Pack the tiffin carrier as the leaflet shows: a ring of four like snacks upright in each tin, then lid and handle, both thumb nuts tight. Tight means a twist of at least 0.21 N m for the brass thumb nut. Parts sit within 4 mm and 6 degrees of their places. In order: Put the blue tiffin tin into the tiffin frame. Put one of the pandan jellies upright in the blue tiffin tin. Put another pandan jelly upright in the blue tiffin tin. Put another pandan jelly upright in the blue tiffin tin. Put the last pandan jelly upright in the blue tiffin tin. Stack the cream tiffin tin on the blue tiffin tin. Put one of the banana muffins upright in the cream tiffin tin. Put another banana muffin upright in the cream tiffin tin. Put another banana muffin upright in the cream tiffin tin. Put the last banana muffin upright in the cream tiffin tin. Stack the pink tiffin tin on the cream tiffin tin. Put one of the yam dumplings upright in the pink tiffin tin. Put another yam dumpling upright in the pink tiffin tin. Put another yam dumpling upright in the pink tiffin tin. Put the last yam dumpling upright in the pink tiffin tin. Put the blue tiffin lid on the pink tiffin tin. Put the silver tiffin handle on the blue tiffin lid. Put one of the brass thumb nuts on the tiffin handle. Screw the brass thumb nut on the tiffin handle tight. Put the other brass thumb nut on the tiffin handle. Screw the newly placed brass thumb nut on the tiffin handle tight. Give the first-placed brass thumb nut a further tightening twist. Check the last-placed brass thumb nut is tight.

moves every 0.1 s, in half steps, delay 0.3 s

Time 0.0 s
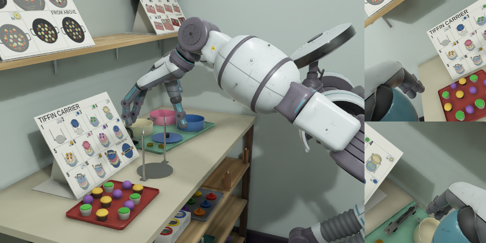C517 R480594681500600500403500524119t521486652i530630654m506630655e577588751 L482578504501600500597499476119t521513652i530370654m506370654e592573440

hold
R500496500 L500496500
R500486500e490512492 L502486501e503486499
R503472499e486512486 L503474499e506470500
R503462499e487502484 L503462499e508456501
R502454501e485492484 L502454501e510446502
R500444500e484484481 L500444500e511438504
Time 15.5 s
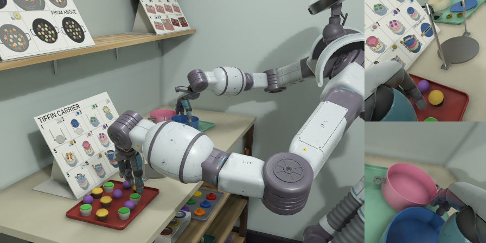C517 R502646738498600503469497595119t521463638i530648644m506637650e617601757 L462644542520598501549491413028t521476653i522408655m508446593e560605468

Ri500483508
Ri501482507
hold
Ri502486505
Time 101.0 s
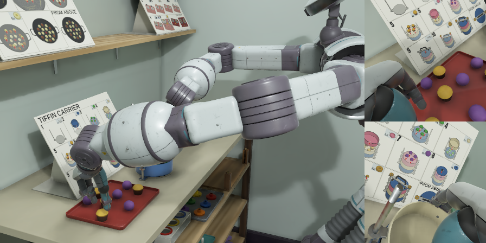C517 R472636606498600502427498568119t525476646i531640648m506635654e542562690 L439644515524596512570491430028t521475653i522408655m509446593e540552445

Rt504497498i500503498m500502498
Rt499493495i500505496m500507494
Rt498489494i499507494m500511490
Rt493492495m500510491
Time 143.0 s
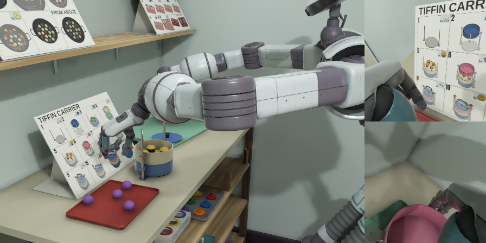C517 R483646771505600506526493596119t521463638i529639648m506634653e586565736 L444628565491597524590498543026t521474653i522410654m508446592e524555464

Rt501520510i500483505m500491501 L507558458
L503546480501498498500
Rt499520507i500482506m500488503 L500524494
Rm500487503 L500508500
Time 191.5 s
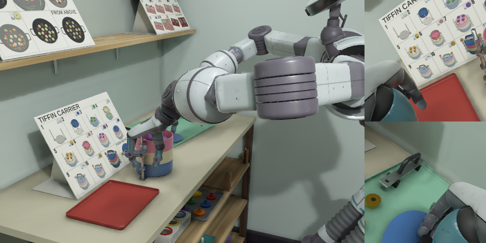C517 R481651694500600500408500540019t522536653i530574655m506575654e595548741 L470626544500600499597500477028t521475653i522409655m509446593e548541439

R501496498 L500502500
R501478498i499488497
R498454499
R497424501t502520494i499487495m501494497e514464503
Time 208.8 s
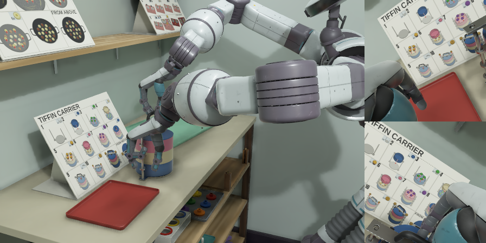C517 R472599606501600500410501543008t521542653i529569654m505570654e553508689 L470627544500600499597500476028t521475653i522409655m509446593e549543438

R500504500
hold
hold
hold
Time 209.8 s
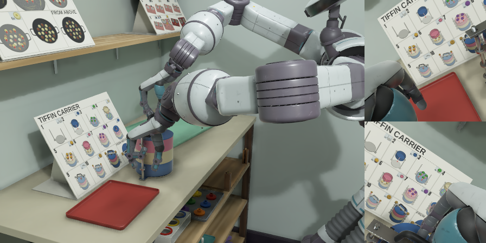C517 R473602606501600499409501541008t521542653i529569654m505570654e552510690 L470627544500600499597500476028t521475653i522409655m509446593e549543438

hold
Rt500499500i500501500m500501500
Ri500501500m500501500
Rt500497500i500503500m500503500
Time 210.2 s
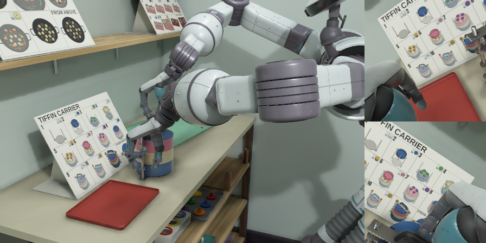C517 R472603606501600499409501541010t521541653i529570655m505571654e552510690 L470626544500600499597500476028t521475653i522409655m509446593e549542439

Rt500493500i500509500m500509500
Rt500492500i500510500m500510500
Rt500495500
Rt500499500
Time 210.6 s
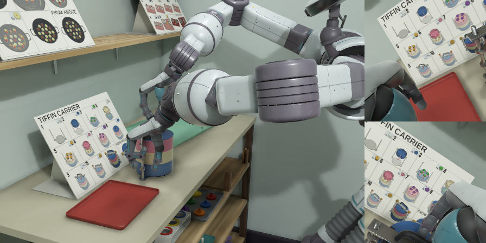C517 R473604606501600499409501541013t521540653i529572655m505572654e552510690 L470627544500600499597500476028t521475653i522409655m509446593e549543439

hold
R500498500t500499500i500502500m500502500
R500482500t500496500i500505500m501505500
R500466500t500492500i500508500m501508500
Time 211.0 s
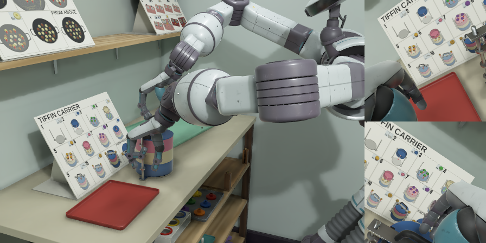C517 R473604606501600499409501541029t521533653i529582655m505582654e552510690 L470627544500600499597500476028t521475653i522409655m509446593e549543438

R500458500t500490500i500510500m500510500
R500464500t500489500i500511500m500511500e511480500
R500478500t500491500i500508500
hold
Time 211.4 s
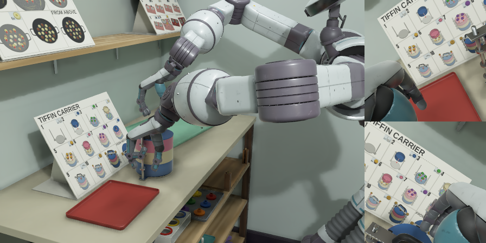C517 R472600606501600499409501541037t521530653i530587655m506587654e553509691 L470627544500600499597500476028t521475653i522409655m509446593e549543438

hold
hold
R500500500
hold
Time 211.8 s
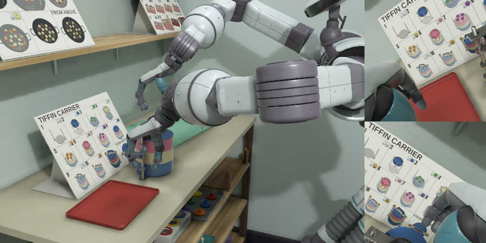C517 R473595606501600499409501541060t521518653i530597655m506598654e554506690 L470626544500600499597500476028t521475653i522409655m509446593e549543438

Ri500502500
Rt500492502i498510502m500489496
Rt500481502i495521501m501468476
Rt501477500i493523499m502460453
Rt501477497i494521496m502471447
Rm502488464
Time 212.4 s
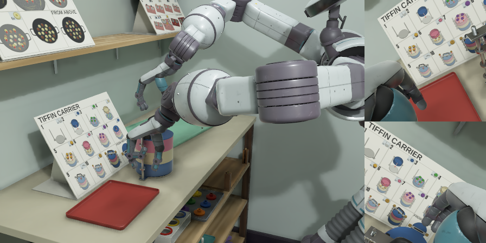C517 R473595606501600499409501541062t521516653i529601655m506596654e554506690 L470627544500600499597500476028t521475653i522409655m509446593e549543438

Rm501498486
Rm500499495
hold
hold
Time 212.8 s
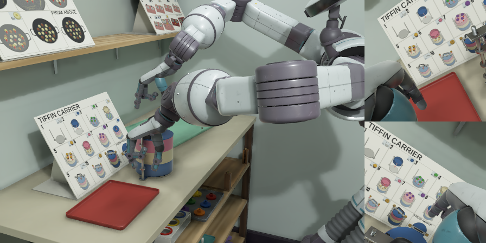C517 R473595606501600499409501541082t522489653i522628653m508555598e554506690 L470627544500600499597500476028t521475653i522409655m509446593e549543438

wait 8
R501502520t500507502i500491502
R503508542499498502500t500511502i500487502
R505518570499488502500t500514501i500486501e534516564
R506528592500478500500t500512500i500488500e548520582
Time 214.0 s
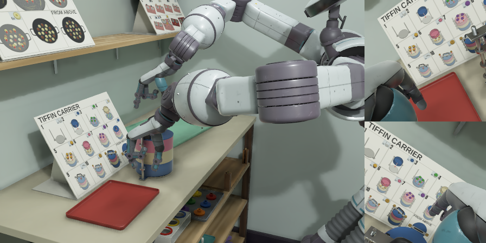C517 R473595606501600499409501541085t522486652i522629653m508554593e554506690 L470627544500600499597500476028t521475653i522409655m509446593e549543438

R508532603500474500500t500509499i500490500e559526593
R509538606500474500500t500509500i500490500e561540594
R507536605500474500500t500510500i500489500e568538592
R505538605500474500500t499511500i499489500e569538584
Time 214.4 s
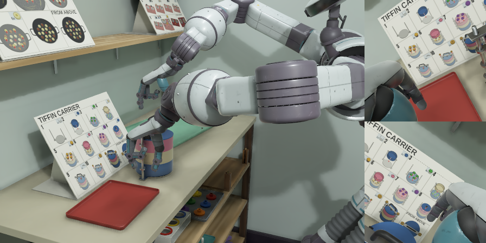C517 R473598619500600499406500534063t522501654i522613654m508554593e561509702 L470626543500600499597500476028t521475653i522409655m509446593e549543438

R506540603497474501500t500511500i500489500e566542574
R507548599499474502500t500510500i501489500e563544566
R505562589500472500500t500510500i500495500e550546553
R504580574500472500500t500509500i500495500e538550542
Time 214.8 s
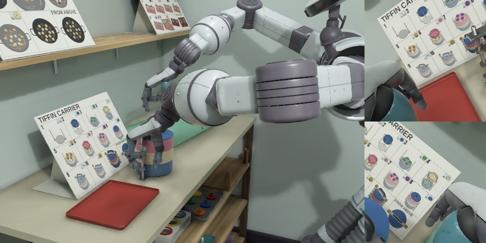C517 R475605638500600500402500518047t522511653i522602654m508554593e574516721 L470627544500600499597500476028t521475653i522409655m509446593e549543438

R502592556499474502500t500499500i500498500e523552530
R502600539499474502500t500502499i501492499m500500498e514568526
R501604526500474500500t500501500i500498500m500501500e507582522
R503602516500476500500t500501500i500501500m500500501e498572512
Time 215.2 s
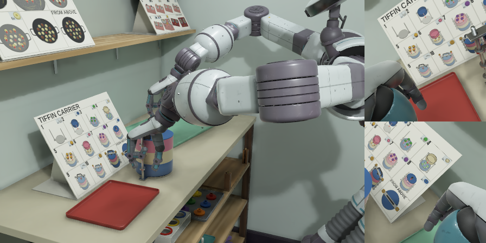C517 R476619660500600500400500495028t521524653i522591655m508554593e585526732 L470626544500600499597500476028t521475653i522409655m509446593e549543438

R501580509499484502500t500505500i500497500m501500500e491544501
R501558503499490502500t500501500i500500501m500500501
R501526498t500502500i500499500
Ri500502500
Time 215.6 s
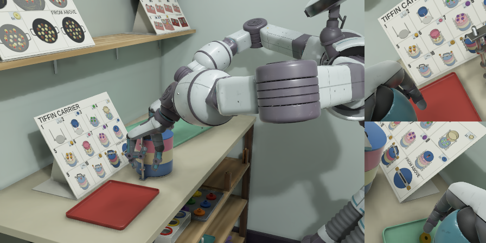C517 R476640666500600500403500476025t522526653i522588654m508554592e586540736 L470626544499600499597500476028t521475653i522409655m509446593e549543438

R500500500
hold
R500502500
hold
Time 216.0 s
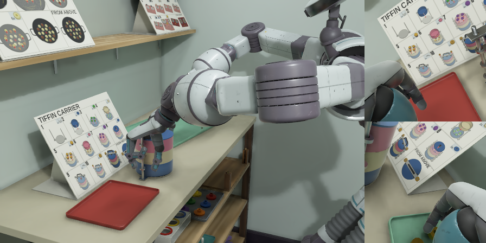C517 R476648666499600500404499472023t522528653i523587655m508554593e585544736 L470627544500600499597500476028t521475653i522409655m509446593e549543438

R500506500499500497500
R498516499
R498524499
R501526498
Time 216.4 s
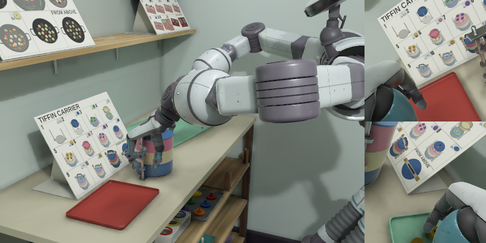C517 R476648666499600500404499472023t522528653i523588655m508554593e585544736 L470627544500600499597500476028t521475653i522409655m509446593e549543438

R500518500
hold
R500502500
hold
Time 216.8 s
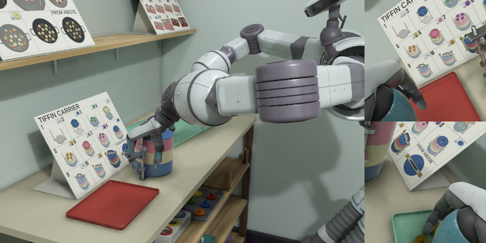C517 R476652666500600499404500472023t522528653i523588655m508554593e584546735 L470627544500600499597500476028t521475653i522409655m509446593e549543438

Rt500503500i500497500
Rt500505500i500496500
Ri500496500
Rt499504500i500495500
Rt499504500i500495500
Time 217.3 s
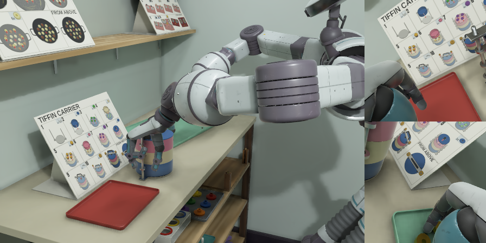C517 R476653666500600499404500472023t522528653i523588655m508554593e584547735 L470627544500600499597500476028t521475653i522409655m509446593e549543438

Rt500504500i501495500
Rt500504500i500495500
Rt500499500i500499500
Rt501503499i501496499m500500499
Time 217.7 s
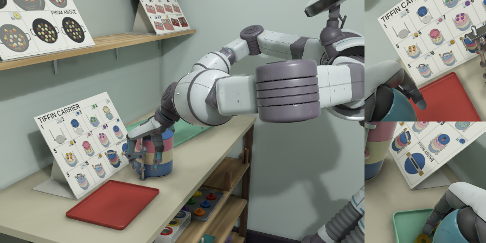C517 R476653666500600499404500472015t521533653i523582655m508554593e584547735 L470627544500600499597500476028t521475653i522409655m509446593e549543438

Rt501508498i501492498m500499496
Rt501512497i501489497
Ri501490497m500500496
Rt501512497i502489497m500500496
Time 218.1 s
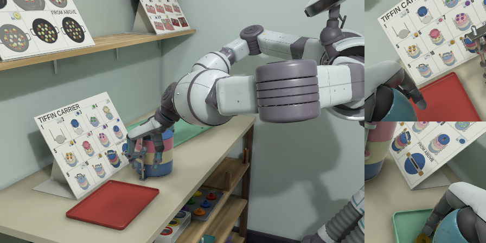C517 R476653666500600499404500472013t521534653i523580655m508554593e584547735 L470627544500600499597500476028t521475653i522409655m509446593e549543438

Rm500500496
Rm500500496
Rm500500496
hold
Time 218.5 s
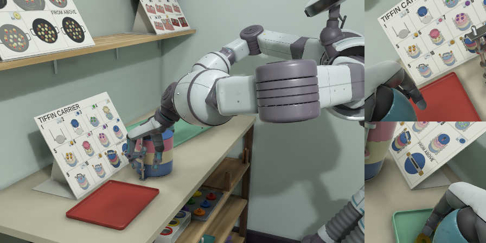C517 R476653666500600499404500472010t521536653i523579655m508554589e584547735 L470627544500600499597500476028t521475653i522409655m509446593e549543438

R500490500m500500496
R500470500
R499442497500498500500e508460501
R498416493t503511497m500501498e511444500
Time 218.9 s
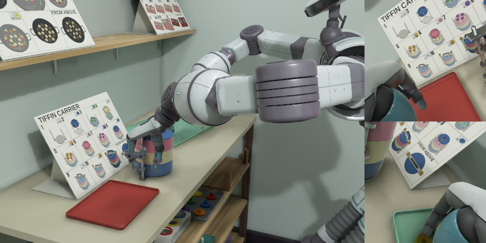C517 R476653666500600499404500472010t520536653i524579655m509554584e584547735 L470627544500600499597500476028t521475653i522409655m509446593e549543438

R498400489500496500500
R498396482501496498500
R495398473501496498500e504450491
R491400460e495450485
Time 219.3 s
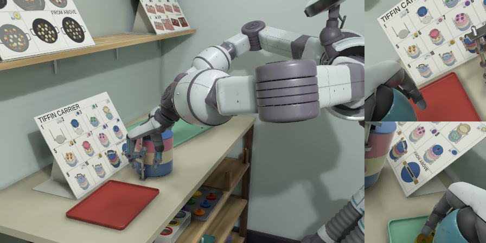C517 R476642666500600499404500471010t520536653i524579655m509554580e586540736 L470627544500600499597500476028t521475653i522409655m509446593e549543438

R490410447501496498500e488452481
R489416434500496500500e478452473
R489430421500496500500e467458464
R486440413500496500500e457462456
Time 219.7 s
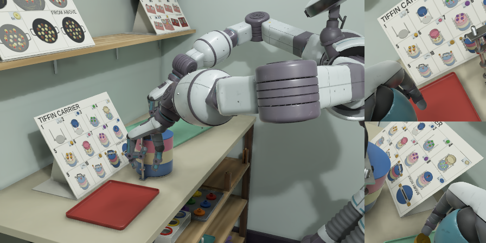C517 R475621660500600500405500469010t521536653i524579655m509555579e587530735 L470627544500600499597500476028t521475653i522409655m509446593e549543438

R486452407501496498500e452468452
R483454404500496500500e450468447
R484462400500496500500e450470445
R484464400500496500500e448474440
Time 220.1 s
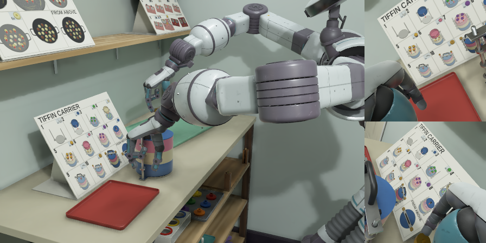C517 R473606645500600500406500466010t521536653i524579655m509555579e581521727 L470627544500600499597500476028t521475653i522409655m509446593e548543438

R485472398500496500500e449478438
R486476396499496502500e449482436
R484482396499496502500e449484432
R484488396e450484428
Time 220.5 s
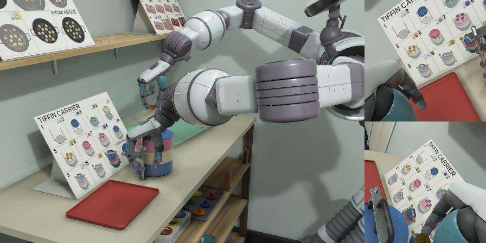C517 R470597624501600500407501463010t521536653i524579655m509555579e570515716 L470627544500600499597500476028t521475653i522409655m509446593e548543439

R485496398500496500500e451490426
R487506405499496502500e455498432
R491520428e464508448
R494528459e478512473
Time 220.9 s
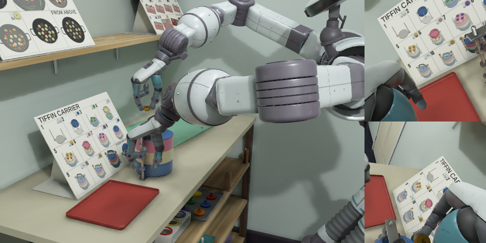C517 R467594605501600500408501461010t521536653i524579655m509555579e559511701 L470627544500600499597500476028t521475653i522409655m509446593e548543438

R499526487e488510487
Re496506499
R502502501
hold
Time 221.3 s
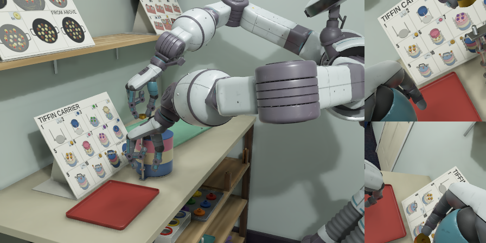C517 R464597587500600500409501459010t521536653i524579655m509555579e551512690 L470627543500600499597500476028t521475653i522409655m509446593e548543438

hold
hold
R499514502501498498500
R499526502
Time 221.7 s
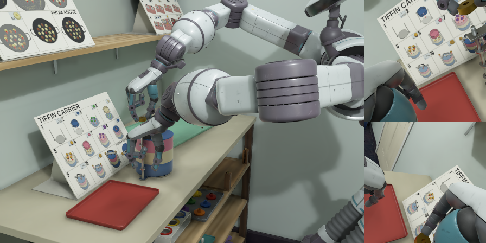C517 R464598586500600500409500459010t521536653i524579655m509555579e551513690 L470627544500600499597500476028t521475653i522409655m509446593e549543439

R499532502
R497526501
R500516500e498504499
Re501496498
